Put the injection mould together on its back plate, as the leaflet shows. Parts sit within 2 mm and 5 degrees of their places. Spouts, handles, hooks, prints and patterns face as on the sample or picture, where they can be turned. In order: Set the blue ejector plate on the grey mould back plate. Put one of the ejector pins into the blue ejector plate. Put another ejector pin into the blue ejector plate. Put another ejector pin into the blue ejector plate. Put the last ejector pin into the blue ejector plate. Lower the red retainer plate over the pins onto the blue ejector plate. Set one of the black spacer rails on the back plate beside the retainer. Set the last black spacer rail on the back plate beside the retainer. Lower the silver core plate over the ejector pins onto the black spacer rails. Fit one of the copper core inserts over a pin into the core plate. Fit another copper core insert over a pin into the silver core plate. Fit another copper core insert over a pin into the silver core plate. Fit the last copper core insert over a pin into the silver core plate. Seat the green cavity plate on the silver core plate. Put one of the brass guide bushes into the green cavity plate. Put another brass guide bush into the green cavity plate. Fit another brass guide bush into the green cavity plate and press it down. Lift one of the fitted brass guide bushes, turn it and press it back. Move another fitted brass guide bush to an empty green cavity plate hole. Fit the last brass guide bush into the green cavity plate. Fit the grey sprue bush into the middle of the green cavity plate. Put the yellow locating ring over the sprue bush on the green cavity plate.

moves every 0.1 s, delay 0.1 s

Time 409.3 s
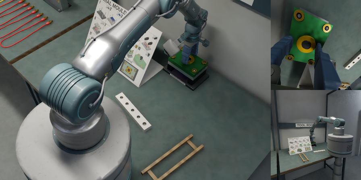C552 R559763495494599492437490423066e519635443

R488471475500501501500
R483471467
R480474462
R478478461
R477481461
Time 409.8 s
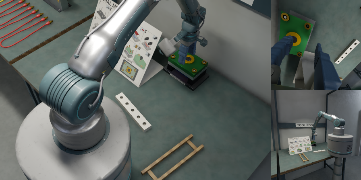C552 R550749477494599492437490423066e517612436

R477485463
R480488468
R485491475
R490494483
R494497490
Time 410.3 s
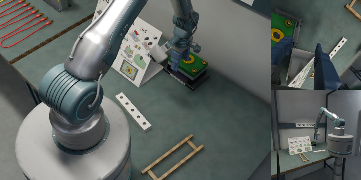C552 R542745465493599492437490423066e513600430

hold
hold
hold
hold
hold
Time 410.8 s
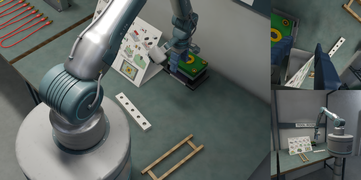C552 R542745464493599492437489423066e513600430

hold
hold
hold
hold
hold
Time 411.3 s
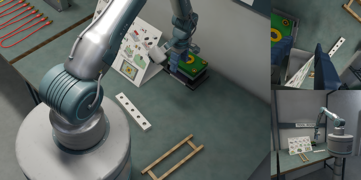C552 R541745464493599492437489423066e513600430

done
